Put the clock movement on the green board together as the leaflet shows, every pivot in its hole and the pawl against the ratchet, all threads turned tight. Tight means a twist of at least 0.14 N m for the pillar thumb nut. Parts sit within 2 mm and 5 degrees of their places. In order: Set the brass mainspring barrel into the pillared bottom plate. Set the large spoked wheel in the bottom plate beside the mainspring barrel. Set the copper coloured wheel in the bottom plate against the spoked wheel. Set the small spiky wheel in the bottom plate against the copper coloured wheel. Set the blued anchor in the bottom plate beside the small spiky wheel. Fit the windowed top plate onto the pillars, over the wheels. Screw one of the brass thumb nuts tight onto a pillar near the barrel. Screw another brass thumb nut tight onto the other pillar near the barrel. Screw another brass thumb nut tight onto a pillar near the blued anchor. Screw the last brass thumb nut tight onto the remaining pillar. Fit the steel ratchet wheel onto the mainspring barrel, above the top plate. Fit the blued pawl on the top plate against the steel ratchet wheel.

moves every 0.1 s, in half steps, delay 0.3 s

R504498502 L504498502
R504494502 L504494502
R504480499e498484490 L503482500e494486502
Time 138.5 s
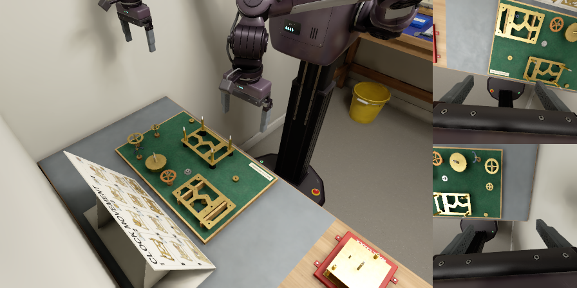C545 R434613480500600500422500563110e480532540 L517625397500600500422500563110e591543408

R504464499e498466490 L504466499e493468500
R504452502e499456491 L506454501e494458502
R504446502e502456489 L506446501e493458505
R504452499e499460488 L504452502e492462503
R504458499e498462490 L504458502e492462503
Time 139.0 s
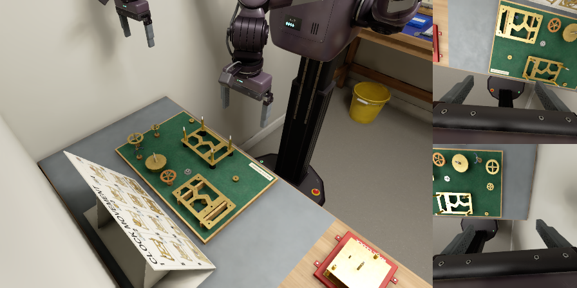C545 R434609479500600500422500563110e481528540 L516620397500600500422500563110e591539408

R503460500e498462490 L503460500e492464503
R503460500e499462491 L503462500e493464500
R504466502e495464493 L504468499e493466497
R504478502e493474493 L504480499e493476497
hold
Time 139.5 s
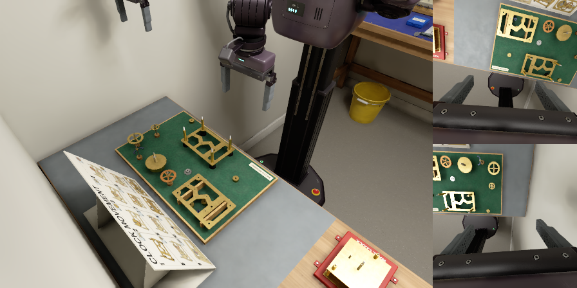C545 R434595480500600500422500563110e481516540 L516606397500600500422500563110e591527408

hold
hold
hold
hold
B502503504
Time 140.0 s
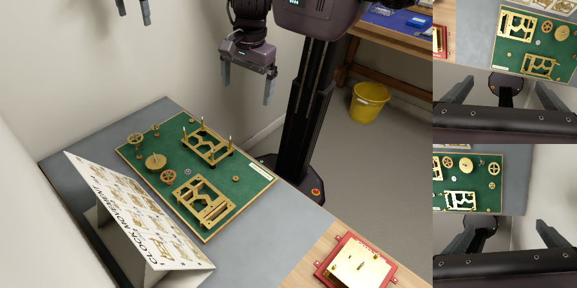C545 R434592480500600500422500563110e480510540 L516603397500600500422500563110e591522408

R506498501 B508510517
B515520534
B522530550
B526536559
B527538561
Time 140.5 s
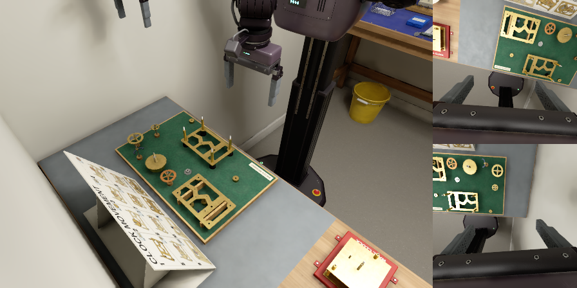C545 R435592473501600499420501560110e480510536 L521602393501600499420501560110e594521406

B525535558
L501492519 B521529549
B514520534
B506509516
hold
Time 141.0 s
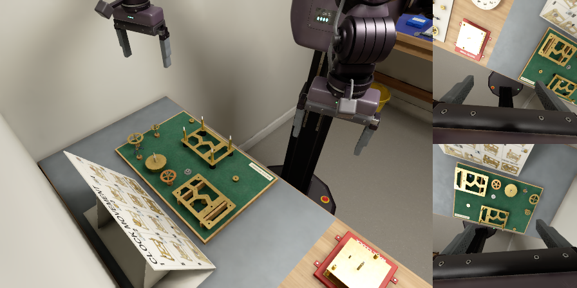C545 R457592412500600501409499541110e485510490 L558604353500600501409499541110e624522387

hold
hold
hold
hold
hold
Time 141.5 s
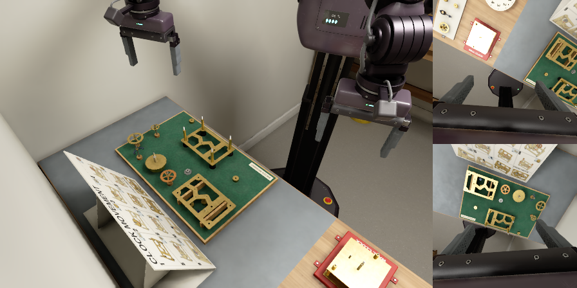C545 R461591407501600500407501537110e488510478 L565602353500600500407500537110e633521384

hold
hold
hold
hold
hold
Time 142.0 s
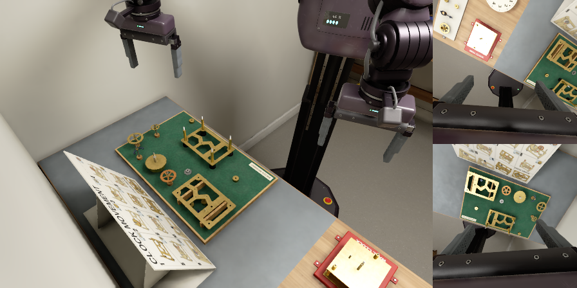C545 R462591404500600500407500537110e488510477 L566603350500600500407500537110e633522383

R501494502
R496490508498504501500
R487486516496506501500
R478484528494506499500
R471480535493508497500e499500520
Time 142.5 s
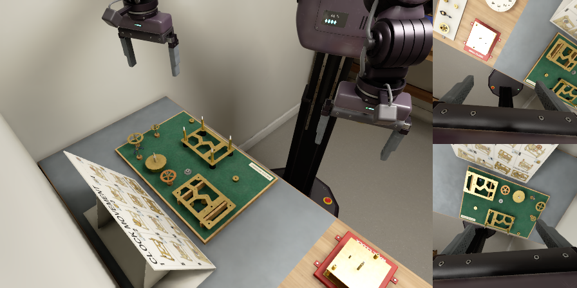C545 R461591406500600500407500537110e488510477 L565603351500600500407500537110e633521383

R466478538492512496500e500498524 L502498503
R465478541492512496500e496502529
R464478547489512495500e494506536
R463480552488514494500e495510542
R462484558487516492500e495514545
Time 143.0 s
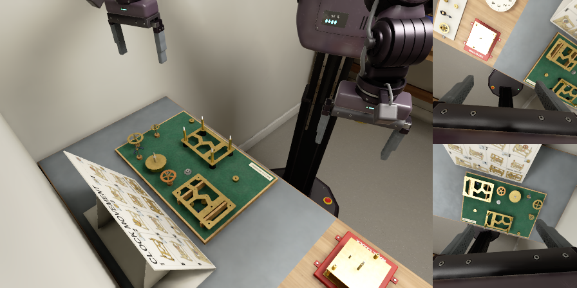C545 R454587413502600494410504544110e487510485 L565603351500600500407500537110e633521383

R466488563486514490500e492518547
R469494563485514489500e491524550
R473502563484514487500e490528548
R478510559483512485500e489534547
R484518555481510484500
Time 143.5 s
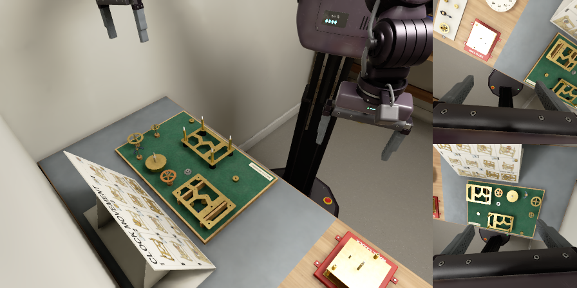C545 R443583427508598482418517554110e486514500 L565603351500600500407500537110e633521383

R492526547480508482500
R497534541480506482500
R498552536481502484500
R496582529487492492500e479564519
R496610522494484502500e472578509
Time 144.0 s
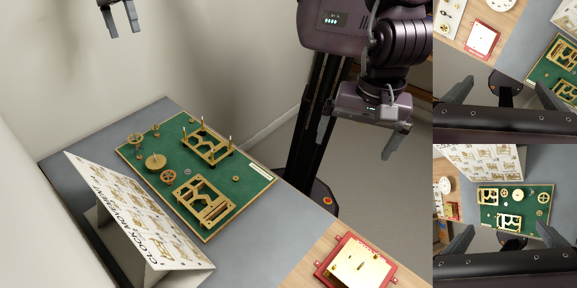C545 R436588443521590461429542557110e483525516 L565603351500600500407500537110e633521383

R505624511497478507500e472576498
R518626497499472508500e473574489
R527620486500468510500e474572479
R533610474501464512500e473568465
R539600465501460512500e471562459
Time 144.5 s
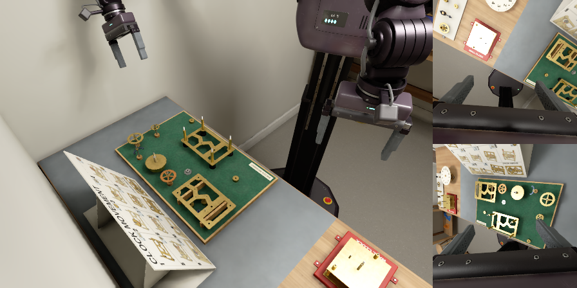C545 R435616449530585456424549543110e478544522 L565603351500600500407500537110e633522383

R540590460500458514500e476552451
R536578458501456516500
R534566457503454518500
R529556458504456519500e483530444
R525544458503456522500e486516444
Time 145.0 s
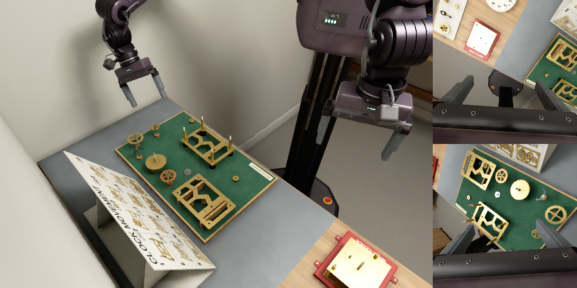C545 R444645439535589469409539510110e472560514 L565603351500600500407500537110e633522383

R516530460503456522500e488506440
R510524466503458522500e489502442
R503516469503460522500e491496445
R498510472505464521500e494492446
R492502474505468521500e498490452
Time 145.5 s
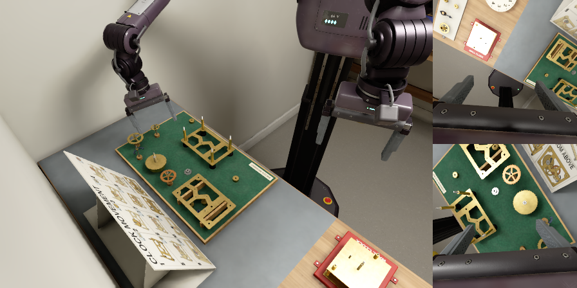C545 R450658427527595486407522470110e468566499 L565603351500600500407500537110e633522383

R491498480505470521500e497488458
R489494484505474518500e503488462
R488492486503478515500e500490468
R489492491504482512500e499490471
R492492491502486510500e500492476
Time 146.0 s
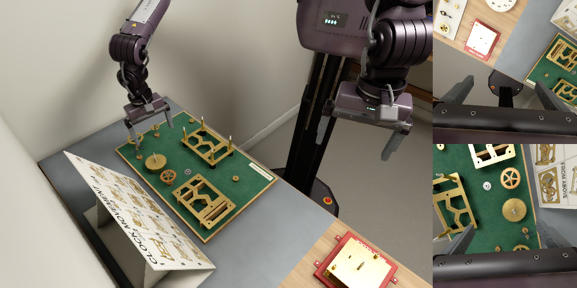C545 R447660420510599496419506441110e467564488 L565603351500600500407500537110e633522383

R495494493501490509500e502496482
R499496498e501496484
hold
hold
R502500503501500502500
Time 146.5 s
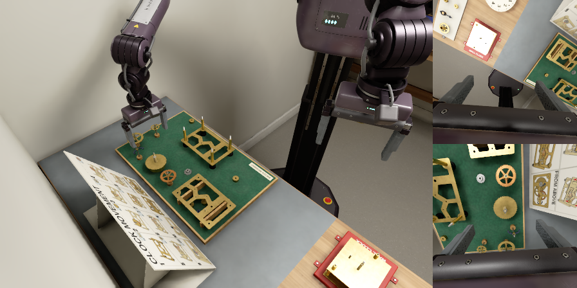C545 R444659417500600500428500431110e467561483 L565603351500600500407500537110e633522383

R504498502
R504500502500500500460
R504522502500500500460
R506550501500500500460
R506574501
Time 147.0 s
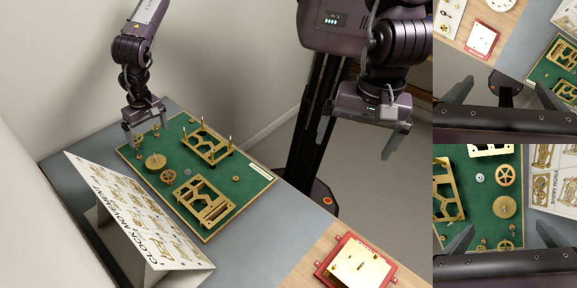C545 R444659417500600500428500431110e467561482 L565603351500600500407500537110e633521383

R503586500500500500460
R501578502500500500460
R504562502498500501460
R504544502498500501460
R504528502
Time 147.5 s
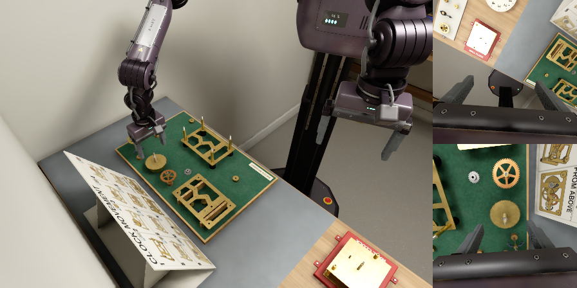C545 R444677417501600501428501430069e467566477 L565603351500600500407500537110e633521383

R503512500
hold
hold
hold
R502496503
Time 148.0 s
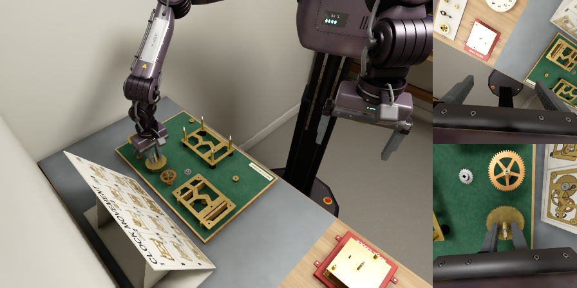C545 R444687417500600500428501430022e468572472 L565603351500600500407500537110e633521383

R502496503500500500478
hold
hold
hold
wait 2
R504488502
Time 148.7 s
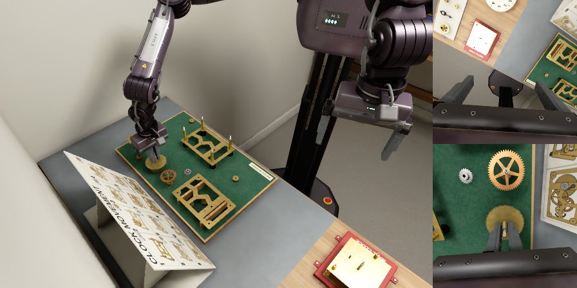C545 R444687417500600500428500430011e468572472 L565603351500600500407500537110e633521383

R504470502
R515454504
R538452513e495474528
R564456521e495476538
R584468527e497484541
R597482530500500500500
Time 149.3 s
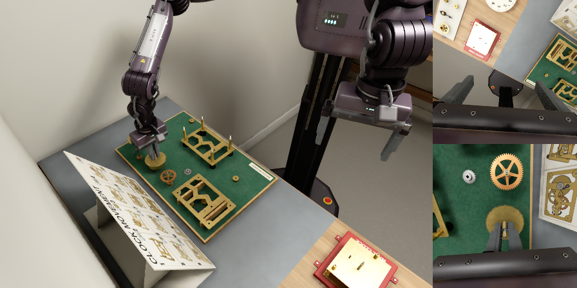C545 R445682417500600500428500431011e468569475 L565603351500600500407500537110e633521383

R599490531
R601494532
R601494532
R595496531
R584496527
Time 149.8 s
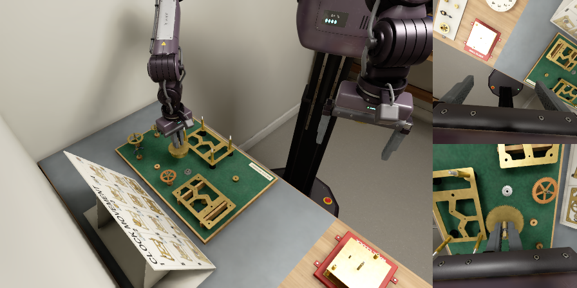C545 R467675424500600500428500431011e467565488 L565603351500600500407500537110e633521383

R569496522
R550496516500498500500
R531498510
hold
R504496502
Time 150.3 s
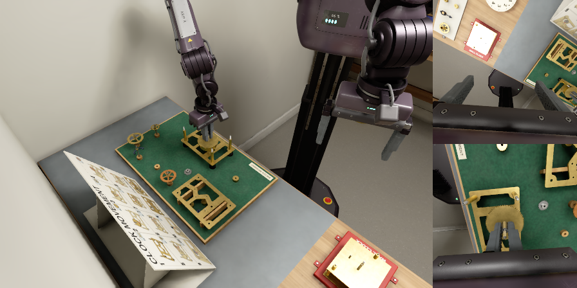C545 R491675432500600500428500431011e467567491 L565603351500600500407500537110e633521383

hold
hold
hold
hold
hold
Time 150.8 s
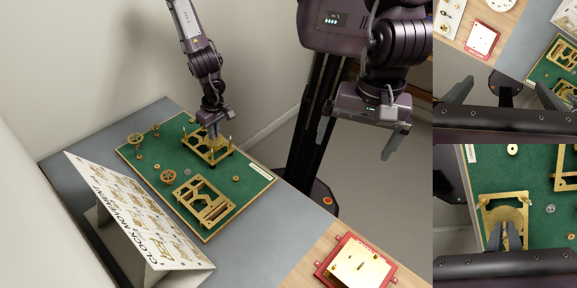C545 R495675433500600500429500430011e467567490 L565603351500600500407500537110e633521383

R506494501
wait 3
R503498500
R503502500
R503506500
R503508500
R501508502
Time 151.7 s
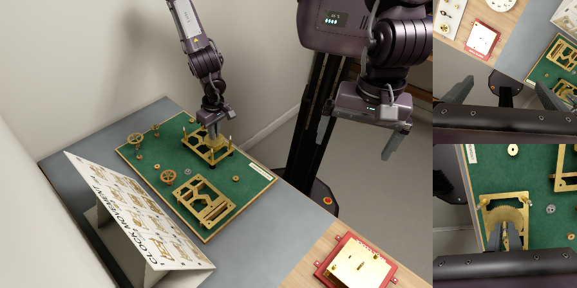C545 R495675433500600500429500430011e467567490 L565603351500600500407500537110e633521383

R501508502
R504506502
R504506502e498496490
R503506500
R502506499
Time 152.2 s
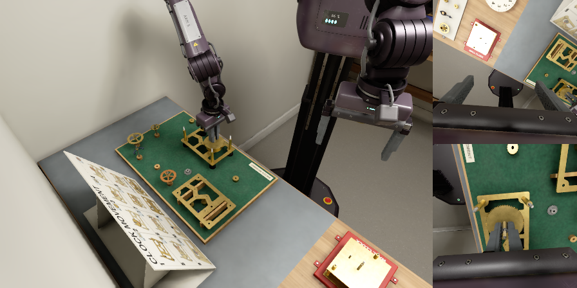C545 R495678433500600500429500430011e467568489 L565603351500600500407500537110e633521383

R504508502
R503508500
R503506500
R504504502
R503496500
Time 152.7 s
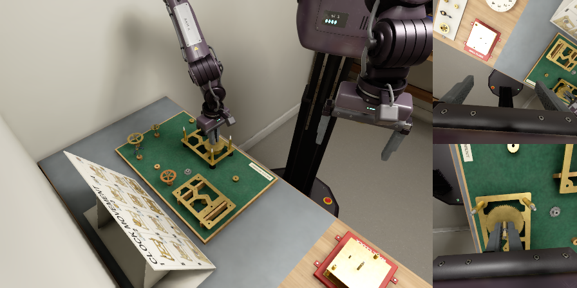C545 R495681433500600500429500430011e467568487 L565603351500600500407500537110e633522383

hold
R503496500
hold
hold
hold
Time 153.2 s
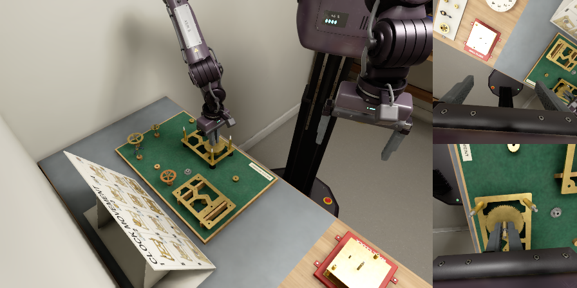C545 R495682433500600500429500430011e467569486 L565603351500600500407500537110e633522383

R503498500498500501512
hold
hold
hold
R503494500
R502474503
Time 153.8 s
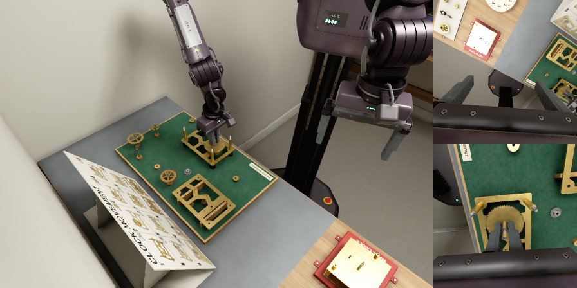C545 R495682433499600500429499430019e467569486 L565603351500600500407500537110e633522383

R502450503
R498430504
R483422507
R452440512500502500500
R423466515
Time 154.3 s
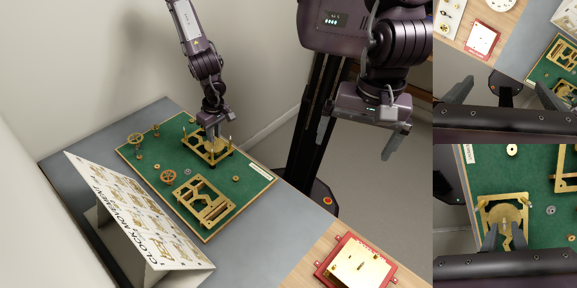C545 R495674433499600499429499430023e467567489 L565603351500600500407500537110e633522383

R407484516
R403496519
R403498519
R403498519
R406498519
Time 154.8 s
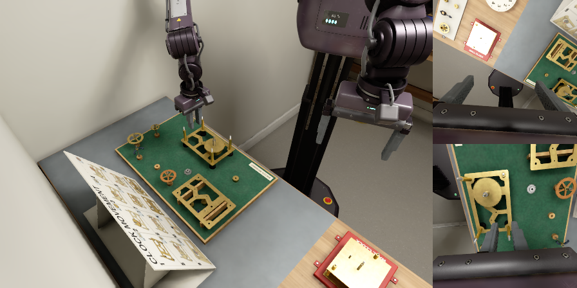C545 R476663436500600499428499431023e468564503 L565603351500600500407500537110e633522383

R405500517
R405502517
R405506517
R405514517
R409522517e489500449 Le493502500
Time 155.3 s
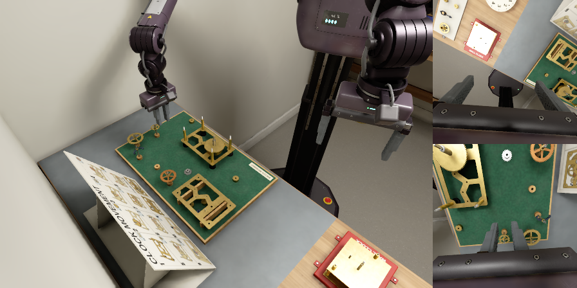C545 R448664441500600499428500431023e469564506 L565603351500600500407500537110e633522383

R424534514
R441540510
R470544509
R491534504
R502516503
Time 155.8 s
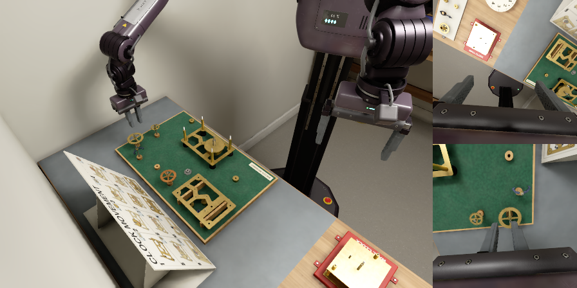C545 R424671445500600499428500430023e467565497 L565603351500600500407500537110e633521383

R504502502
R504498502
hold
hold
R503498500
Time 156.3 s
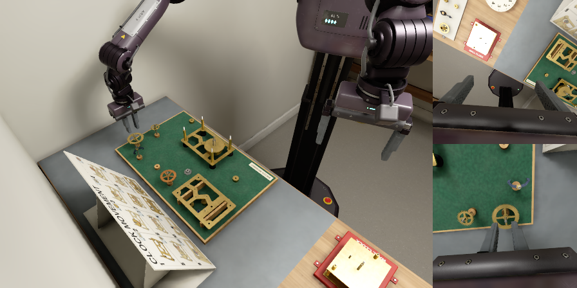C545 R421677446500600499428499431023e467567491 L565603351500600500407500537110e633521383

R502504499
R502514499502500499500
R503526500
R503532498
R503528500
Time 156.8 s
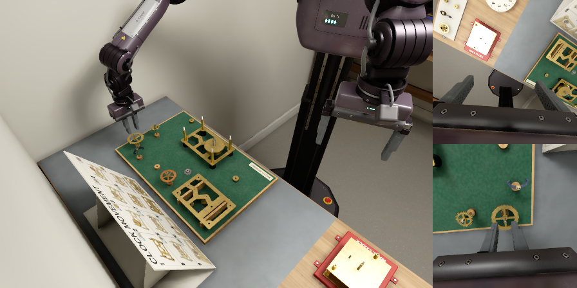C545 R421679445500600500428500431023e467568490 L565603351500600500407500537110e633521383

R503518500
hold
R504498502
hold
hold
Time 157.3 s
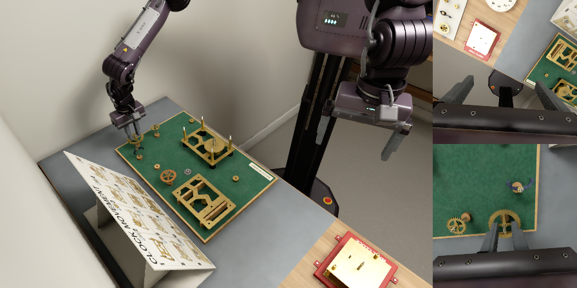C545 R420686445500600500428501431023e467571485 L565603351500600500407500537110e633521383

hold
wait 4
R502496503500500500478
hold
hold
hold
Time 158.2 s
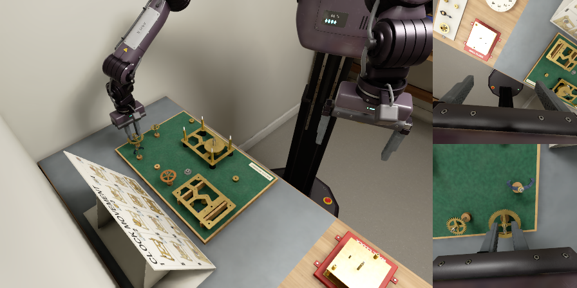C545 R420686445500600500428500431023e467571485 L565603351500600500407500537110e633521383

hold
hold
R503486500
R504468502
R508448501
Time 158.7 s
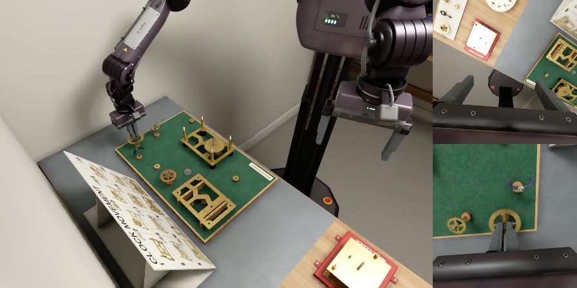C545 R420686445500600500428500431004e467571485 L565603351500600500407500537110e633521383

R511432502
R528426502
R554428501
R575440499
R588456497
